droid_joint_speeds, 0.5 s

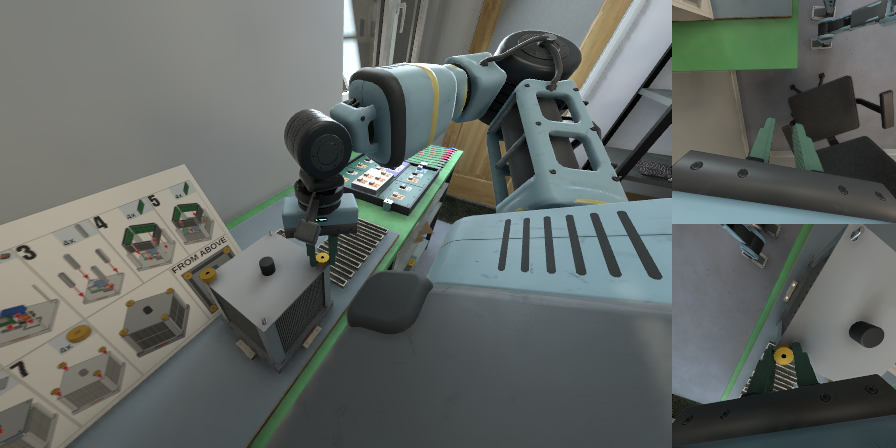R joints 1 119 40 135 112 -77 107, 361 -291 974, 1 0 -100, 75 67 0, 24. L joints 151 79 -85 122 116 -116 126, 347 381 1083, 0 0 -100, -97 25 0, 26. Torso joints 364. Base. Head -55 38. Camera 179 -71 1277, 45 -65 -62, -82 -57 0

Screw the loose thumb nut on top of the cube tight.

[0.15, 0.12, -0.20, 0.00, 0.07, 0.13, 1.96, 1.00, 0.00, 0.00, 0.00, 0.00, 0.00, 0.00, 0.00, 0.77, 0.000, 0.000, 0.000, 0.000, 0.00, 0.00]
